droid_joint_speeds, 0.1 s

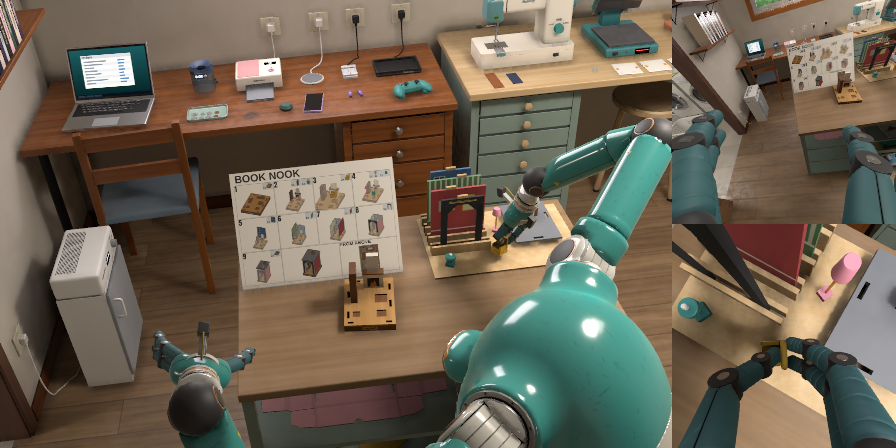R joints 58 128 -83 122 -91 32 -55, 314 -562 924, 35 -12 -93, -32 -95 0, 2, tips 0 -10 145, 12 9 146, -12 9 147. L joints 38 78 27 99 -68 82 -124, 464 360 1271, 62 -66 -43, -78 -56 -26, 126, tips 0 75 145, 12 -74 147, -12 -74 147. Torso joints 471. Base. Camera -247 941 2152, 47 -65 -59, -83 -55 -7

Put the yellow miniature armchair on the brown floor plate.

[0.03, -0.17, 0.49, 0.31, -0.43, 0.59, 1.22, 1.00, 0.000, 0.000, 0.000, 0.000, 0.000, 0.000, 0.000, 0.000, 0.000, 0.01, 0.00, -0.01, 0.00, 0.00, 0.00, 0.00, 0.00, 0.000, 0.000, 0.000, 0.000, 0.000, 0.000, 0.000, 0.000, 0.000, 0.000, 0.000, 0.000, 0.00]
